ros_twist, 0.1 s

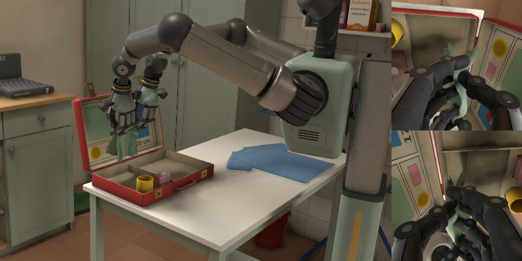R 650 49 216, 24 7 -97, -94 25 -22, 1, tips 0 -9 143, 23 -4 143, 0 10 147, -23 -2 146. L 669 140 215, 17 -17 -97, 95 -22 21, 1, tips 0 10 143, 23 6 144, 0 -8 147, -23 -1 145. Base. Camera -135 1389 662, 37 -88 -28, -91 -40 6

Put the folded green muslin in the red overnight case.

right_twist: {linear: {x: 0.074, y: -0.003, z: -0.074}, angular: {x: 0.00, y: 0.00, z: 0.00}}
right_gripper: {position: 0.000}
right_thumb: {thumb_x: 0.000, thumb_y: 0.000, thumb_z: 0.000}
right_index: {index_x: 0.000, index_y: 0.000, index_z: 0.000}
right_middle: {middle_x: 0.000, middle_y: 0.000, middle_z: 0.000}
right_ring: {ring_x: 0.000, ring_y: 0.000, ring_z: 0.000}
left_twist: {linear: {x: 0.076, y: -0.005, z: -0.071}, angular: {x: 0.00, y: 0.00, z: 0.00}}
left_gripper: {position: 0.000}
left_thumb: {thumb_x: 0.000, thumb_y: 0.000, thumb_z: 0.000}
left_index: {index_x: 0.000, index_y: 0.000, index_z: 0.000}
left_middle: {middle_x: 0.000, middle_y: 0.000, middle_z: 0.000}
left_ring: {ring_x: 0.000, ring_y: 0.000, ring_z: 0.000}
cmd_vel: {linear: {x: 0.000, y: 0.000}, angular: {z: 0.00}}
